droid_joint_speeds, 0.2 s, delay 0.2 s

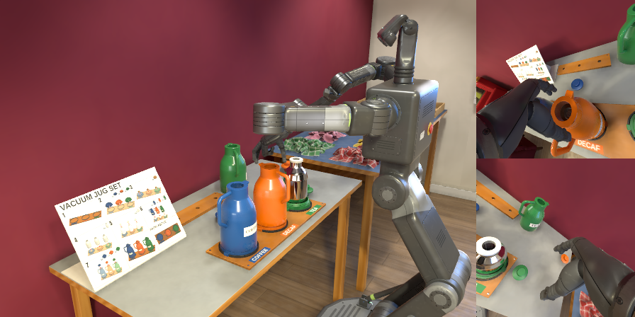R joints 112 55 -107 133 62 -75 83, 401 -180 343, 0 0 -100, 100 0 0, 91, tips 15 -7 124, 24 98 127, 6 100 125, -10 40 66, -22 39 60. L joints 95 47 -100 130 55 -99 117, 402 197 289, 1 -1 -100, -83 -56 0, 93, tips 15 7 124, 24 -101 125, 6 -101 125, -10 -41 66, -22 -40 59. Torso joints 367. Base. Camera -392 1457 811, 57 -75 -33, -80 -60 -2

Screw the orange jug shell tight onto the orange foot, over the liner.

[-0.01, 0.00, 0.00, 0.00, -0.01, 0.00, 0.00, 0.04, 0.000, 0.000, 0.000, 0.000, 0.000, 0.000, 0.000, 0.000, 0.000, 0.000, 0.000, 0.000, 0.000, 0.000, 0.000, 0.27, -0.47, -0.50, -0.57, 0.85, 0.04, 1.30, 0.03, 0.000, 0.000, 0.000, 0.000, 0.000, 0.000, 0.000, 0.000, 0.000, 0.000, 0.000, 0.000, 0.000, 0.000, 0.000, 0.003, 0.000, 0.000, 0.00]
